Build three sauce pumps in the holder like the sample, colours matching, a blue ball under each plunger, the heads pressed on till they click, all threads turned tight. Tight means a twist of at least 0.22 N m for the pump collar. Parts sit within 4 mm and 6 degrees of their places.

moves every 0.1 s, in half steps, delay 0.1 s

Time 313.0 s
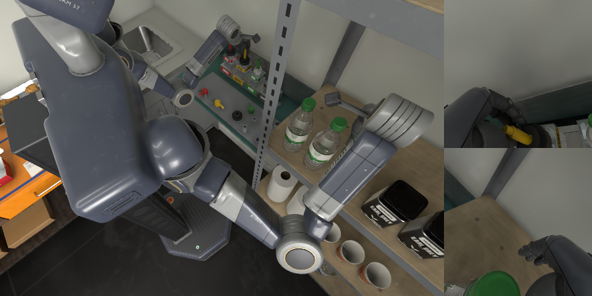C560 R574626328500600500558500581096t515488623i521606624m504606625r487607622l472604602e528630263 L508672468501600502456502410000t506442617i524432626m506438628r490460566l479461559e442664407

L506526483495514502500t512486492i498519493m499522487
L505522480495514502500i498518494r500500497
Lm500523488r500500497l501499498
Lt511489494l501499498
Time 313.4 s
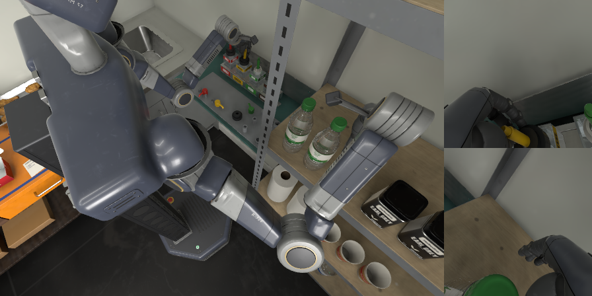C560 R574627328500600500558501581096t515488623i521606624m504606625r487607622l472604602e528630263 L509674468501600501450501414000t507439615i523437624m500439628r490460562l479460556e441665407

Lt511490495r500500497l501499498
Lr500500497l500500498
L500498496500500500500l500500498
Lr500499497l500500498
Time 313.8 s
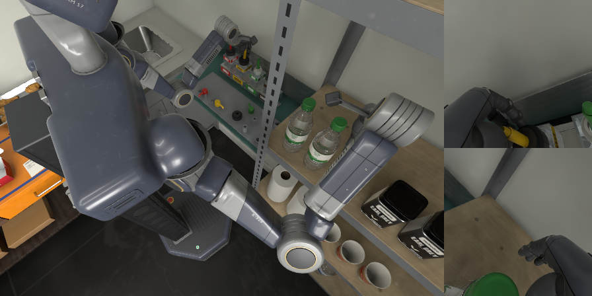C560 R574627328500600500558500581096t515488623i521606624m504606625r487607622l472604602e528630263 L509674468502600501450502414000t509438615i523437625m500439628r490460559l479460554e441665407

Ll500500498
Lt505493496m503510494l500499498
Lr499499499
L499498497500500500500l500499499
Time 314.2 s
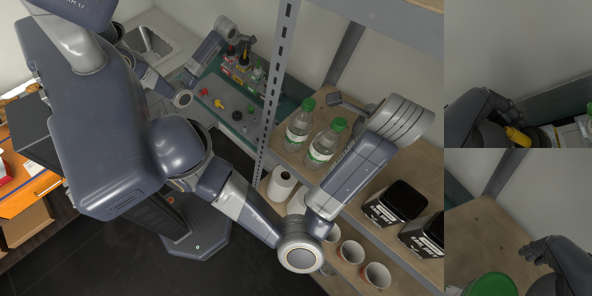C560 R574626328500600500558500581096t515488623i521606624m504606625r487607622l472604602e528630263 L509674469502600501450502413000t516436614i524438624m505449623r490459557l478459551e440665407

Lr499498499
Li498512496
L501498492t501494495m499509494
L502500490t501495495i498511497m499508494
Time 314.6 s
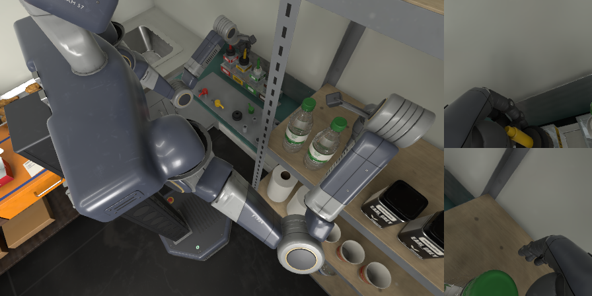C560 R574627328500600500558500581096t515488623i521606624m504606625r487607622l472604602e528630263 L509674469503600502450503414000t516436614i525439624m505450623r490457556l478458551e440665407

L504508482497498503500t500509502i499503500m500499498r500501502l500501501
L503514473495486506500t499533509i501490502m501483503r500501504l501502505
L503514473493446506500t499547509i502483502m501472504r500502508l501503506
L504514477495408502500t499553511i502483502m501472504l501502507
